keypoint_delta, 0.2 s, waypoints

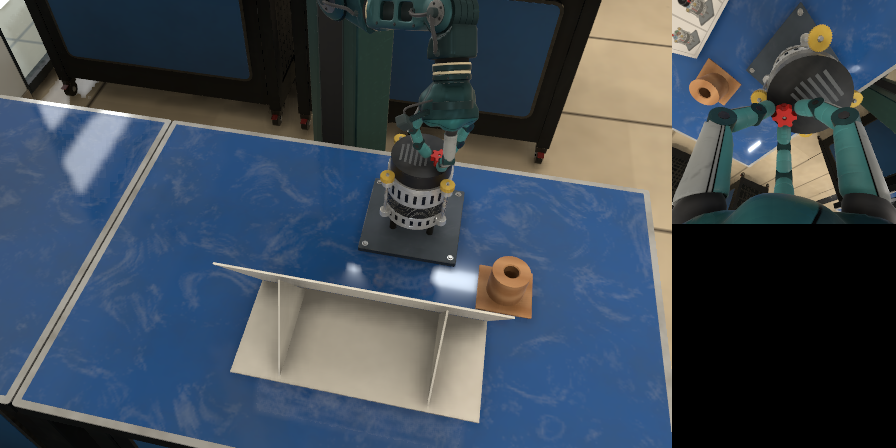R 173 767 771, 0 100 0, -5 0 100, 28, tips 0 -21 152, 20 12 152, -19 11 152. Base. Camera 981, -1 78 63, 100 1 0

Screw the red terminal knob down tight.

R499500500515500506487501491t500501499i498499499m502499499 B500500500
